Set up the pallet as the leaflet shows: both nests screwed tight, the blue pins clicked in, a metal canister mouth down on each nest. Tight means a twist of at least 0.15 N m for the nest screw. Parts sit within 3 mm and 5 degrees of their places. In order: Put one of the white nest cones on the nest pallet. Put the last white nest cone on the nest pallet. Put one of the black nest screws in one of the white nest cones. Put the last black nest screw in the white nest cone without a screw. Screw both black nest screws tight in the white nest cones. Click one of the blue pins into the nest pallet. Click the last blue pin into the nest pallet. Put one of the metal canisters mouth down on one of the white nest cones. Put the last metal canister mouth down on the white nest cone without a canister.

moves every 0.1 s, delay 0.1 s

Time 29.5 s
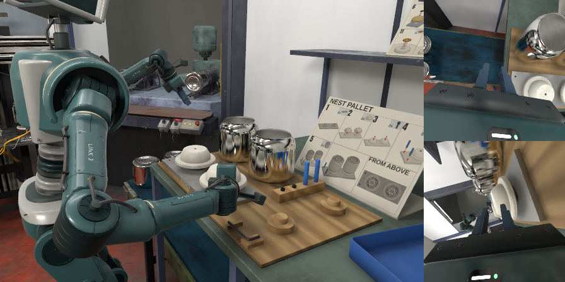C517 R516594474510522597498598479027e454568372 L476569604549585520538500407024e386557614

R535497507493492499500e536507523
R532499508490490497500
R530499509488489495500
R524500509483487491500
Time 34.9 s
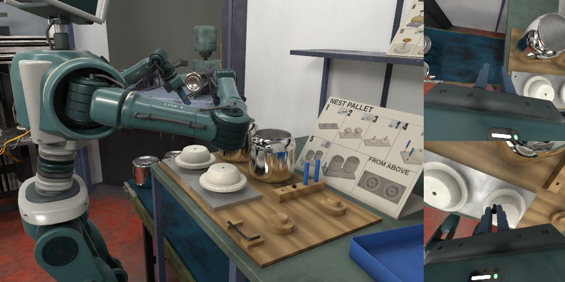C517 R509586512502600504587500451011e509548437 L476569604549585520538500407024e387557614

R464501533501499500500
R467503530501499500500
R470504527
R475504522
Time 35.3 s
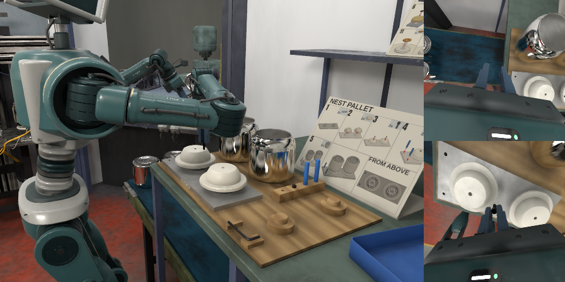C517 R493586528502600505588500453011e508546454 L476569604549585520538500407024e387557614

R480504517
R489502509
R497500503
R500500500
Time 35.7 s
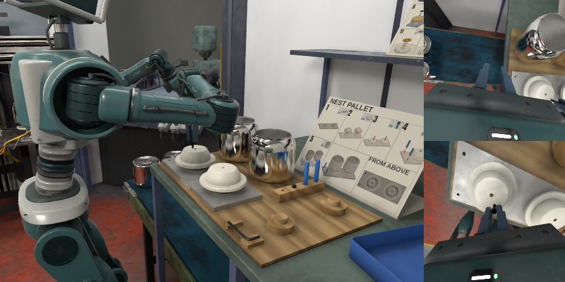C517 R484588536502600505588500453011e505547463 L476569604549585520538500407024e387557614

R500500500
R501500502
R505500510499500500500
R508501518
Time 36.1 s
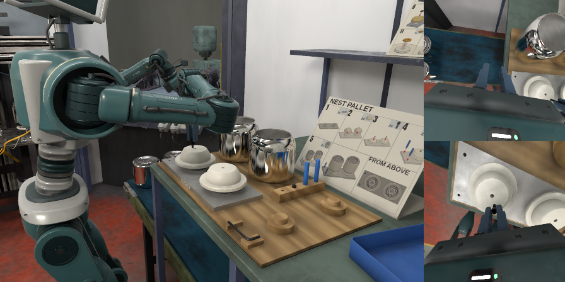C517 R485588537502600505588500453011e505547463 L476569604549585520538500407024e387557614

R505502514
R502503505500500500500
R500504500
R500505499
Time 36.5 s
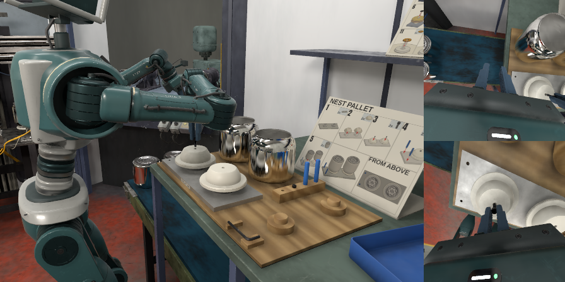C517 R487589541502600504588500453011e504547467 L476569604549585520538500407024e387557614

R500506500
R500506500
R500504500
hold
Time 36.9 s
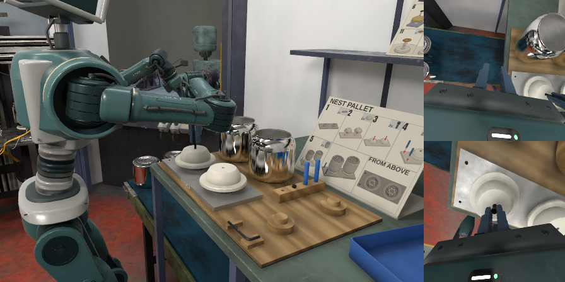C517 R487591541502600504588500453011e504548467 L476569604549585520538500407024e386557614

hold
hold
R500504500
R500508500
R500509500
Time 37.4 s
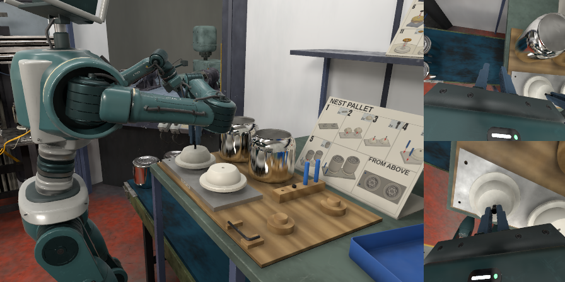C517 R487593541502600504588500453011e504548467 L476569604549585520538500407024e386557614

R500508500500500500515
R500505500500500500512
hold
hold
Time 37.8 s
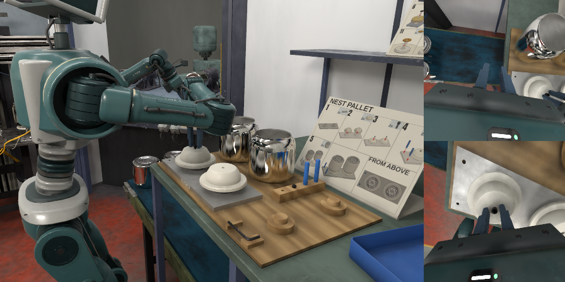C517 R487595541502600504588500453023e503550467 L476569604549585520538500407024e386557614

R500499500
R501492499
R503484497
R510482488
R519484478500501500500
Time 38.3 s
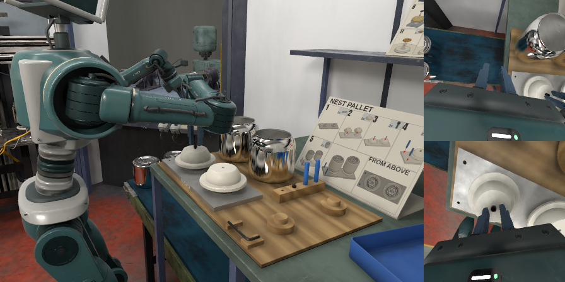C517 R487592541502600504588500453023e504548466 L476569604549585520538500407024e386557614

R528490468500502500500
R535495460500502500500
R537498457500502500500
R536498458500502500500
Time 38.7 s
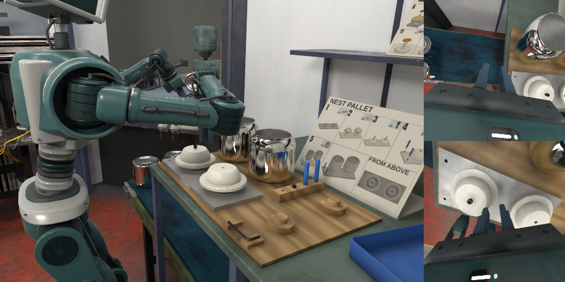C517 R499587527502600504587500451023e508546452 L476569604549585520538500407024e386557614

R536498458
R537498457500502500500
R537497457500502500500
R538498460500502500500
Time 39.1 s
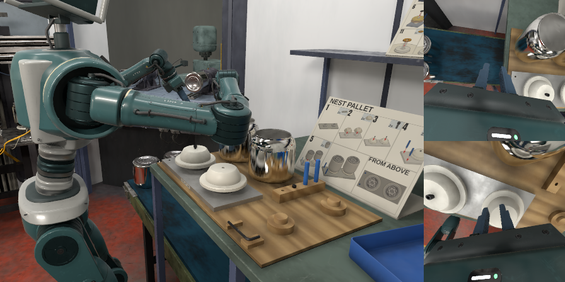C517 R515586508502600505586500448023e509545431 L476569604549585520538500407024e386557614

R542501468
R547505478499501500500
R551508487
R553510494
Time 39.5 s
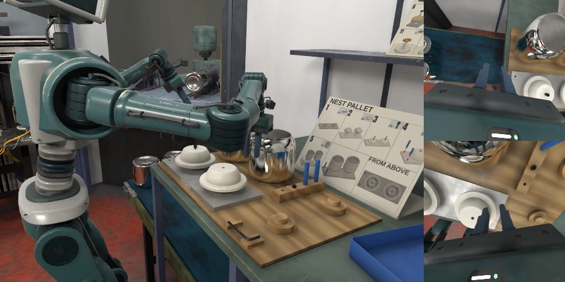C517 R534586493502600505584501446023e508544421 L476569604549585520538500407024e386557614

R554511497500500499500
R552513497
R541520498
R526526500
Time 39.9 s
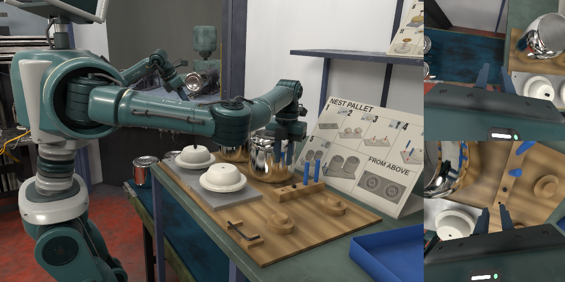C517 R557591490502600504584501446023e509544430 L476569604549585520538500407024e386557614

R513527501
R504523501
R501513501
hold
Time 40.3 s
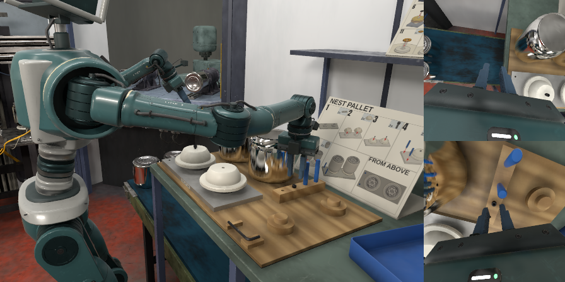C517 R565602490502600504584500446023e509547435 L476569604549585520538500407024e387557614

hold
hold
R499505501
R499510501
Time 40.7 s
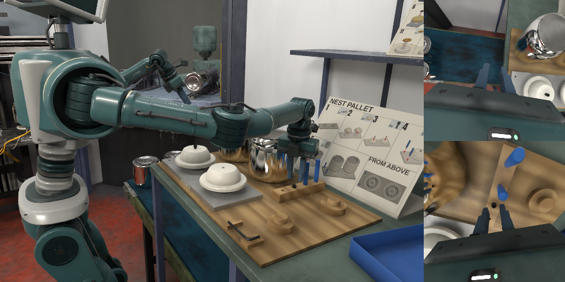C517 R565603490503600504584500446023e509548436 L476569604549585520538500407024e387557614

R499512501
R500512501
R500511500
R500508500
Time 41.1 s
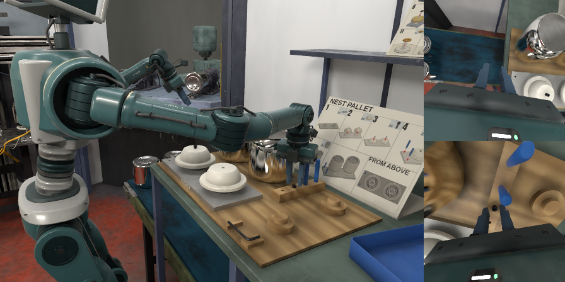C517 R565608490503600504584500446023e509550436 L476569604549585520538500407024e387557614

R500504500
hold
hold
R500500500500501500476
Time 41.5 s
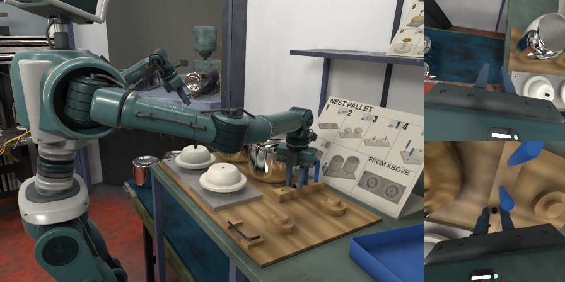C517 R565610490503600504584500446023e508551436 L476569604549585520538500407024e386557614

hold
hold
hold
hold
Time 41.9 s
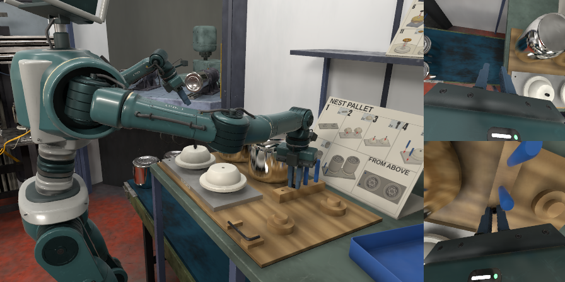C517 R565610490503600504584500446011e509551436 L476569604549585520538500407024e386557614

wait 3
R500494500 L501502490500501502500
R500486500 L502504479499501503500
R500478500 L503505469498501504500
R499473500 L503506463498502505500
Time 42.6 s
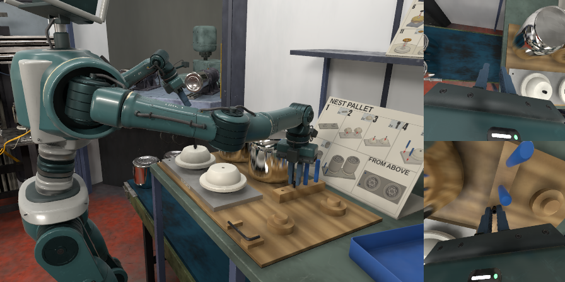C517 R565606490503600504584500446011e509550436 L477570597547586518537500407024e390558613

R493470498 L503507459498502506500e528501494
R484469496 L503507457498502506500e528490496
R468475492 L503507458498502506500e527483497
R453481488 L503507459498502506500e527483496
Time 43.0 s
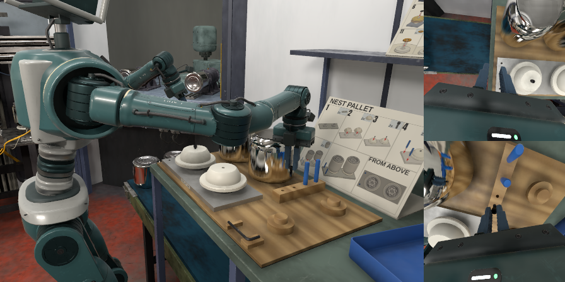C517 R559593489503600504584500446011e509545431 L478574579539591515534500406024e401558611

R447485488 L503507459498502506500e528482494
R448487491500502501500 L503508458498502506500e529481492
R453493498500507501500 L503508460498502506500e529483490
R458498506500510501500 L503508462497501506500e529488486
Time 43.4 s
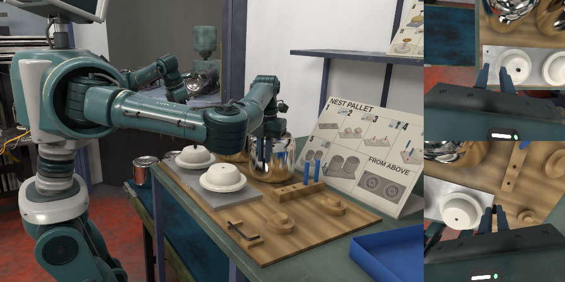C517 R537586485504600505582499443011e506544415 L480577560531594511531501405024e414550608

R460501509500512501500 L506511467497498506500e528496483
R461502510500513501500 L508514472497495507500e526496483
R461502511500512501500 L509517477497493507500e522494485
R462501511500512500500 L510517481497492506500
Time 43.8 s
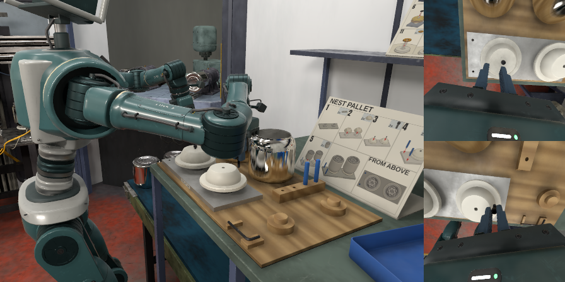C517 R519587489504600504571500429011e505545413 L483583546521597508536500407024e427546601

R467500509500511500500 L509515486497492505500
R474500507500508501500 L506511490498494504500
R486501503500505501500 L503506494499497503500
R496501501
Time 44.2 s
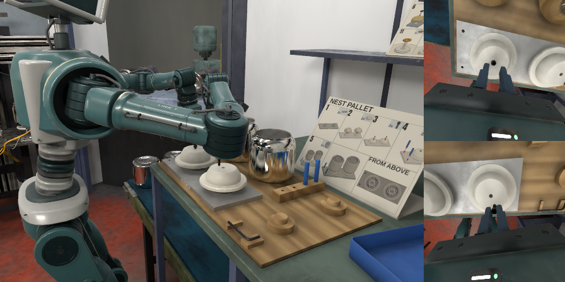C517 R506587493505600503560500420011e506546417 L486589541512599507545500411024e433547595

hold
hold
R509501509499499501500
R517503515498500501500
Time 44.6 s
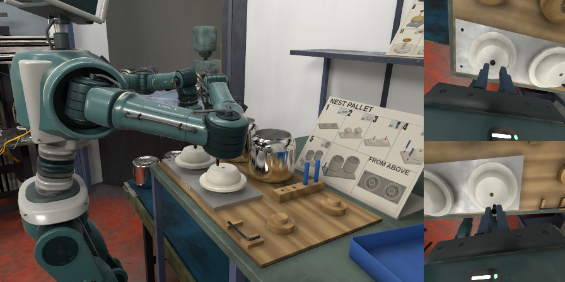C517 R506587493504600503559500419011e506547417 L486589540512599507546500411024e434547594

R512504511
R504503504
R500503500
R500505499
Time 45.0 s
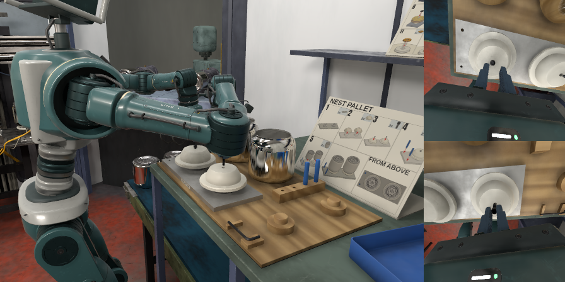C517 R510589497503600502559499419011e508547422 L486589540512599507546500411024e434547594

R500506500
R500507500
hold
hold
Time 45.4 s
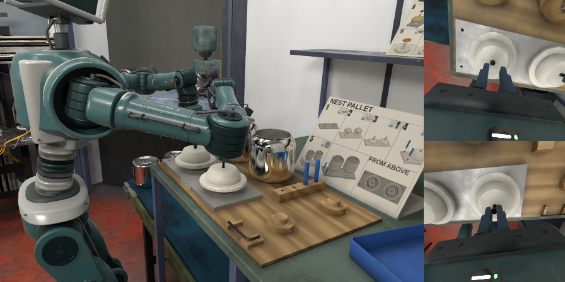C517 R510591497503600502559499419011e507548422 L486589540512599507546500411024e434547594

hold
R500504500
R500508500
R500509500
R500508500500500500514
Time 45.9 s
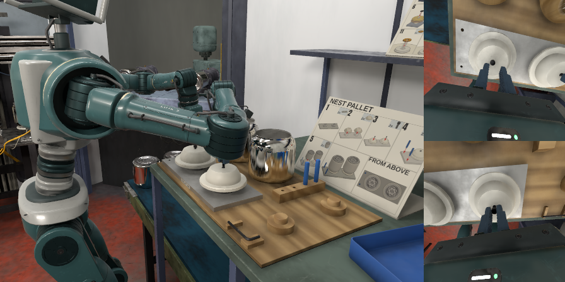C517 R510593497503600502559499419011e507549422 L486589540512599507546500411024e434547594

R500505500500500500512
hold
R500500500
R500500500500497500500 L500500500500498500500
